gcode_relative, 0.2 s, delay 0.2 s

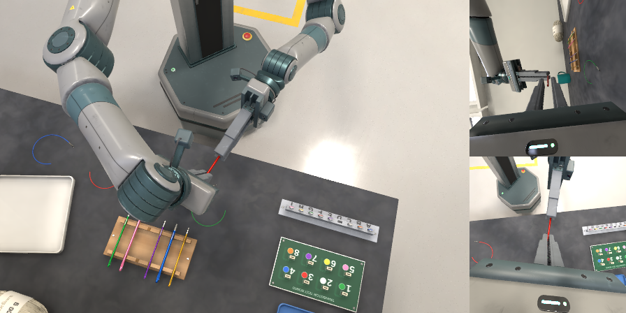R 707 -369 1020, -21 37 -90, 87 50 0, 4. L 672 -308 1012, 50 -87 0, 0 0 -100, 18. Camera 947 -422 1775, -31 17 -94, 48 88 0

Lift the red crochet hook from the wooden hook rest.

T1 G91 G1 X0.0 Y0.0 Z0.0 A0.0 B0.0 C0.0 S0.0
T2 G91 G1 X1.0 Y-1.1 Z-0.4
